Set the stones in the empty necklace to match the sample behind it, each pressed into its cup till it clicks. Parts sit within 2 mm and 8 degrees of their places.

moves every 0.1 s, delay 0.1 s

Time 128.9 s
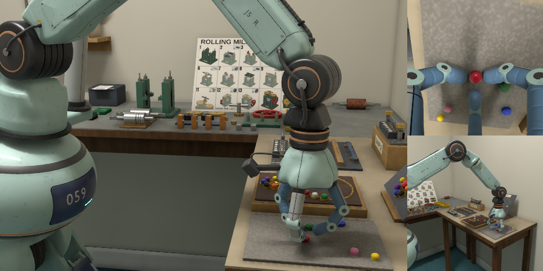C516 R540596426500600500547500588025t500479633i518510633m482510633e482476458

R500504501t500506500i495497500m505497500
R500508501
R500506501t500505500i495497500m505497500
Rt500504500i495497500m505497500
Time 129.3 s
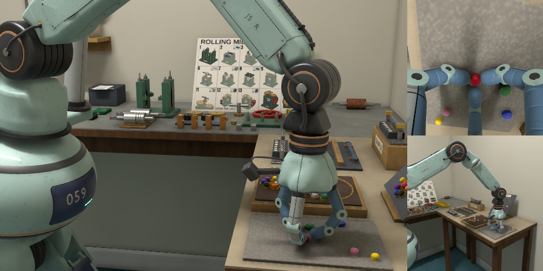C516 R540598426500600500547500588014t500485633i513508633m487507633e483477458

R500501500t500504500i495497500m505497500
Rt500500499i498499499m502499499
Rt500503497i494497495m506497495
R500501500
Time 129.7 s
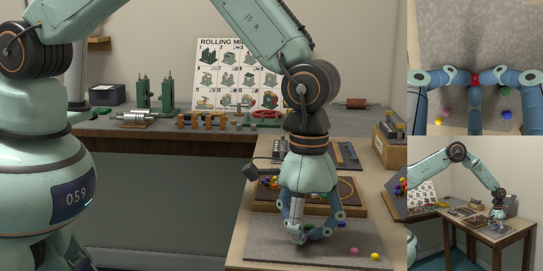C516 R540598426500600500547500588012t500485633i512507633m488506633e483477458

R500495500i495497496
R500488501t500504497
R499482508t500505497i494496496m506496496
R498480517500501500500t500506496i494496495m506496495
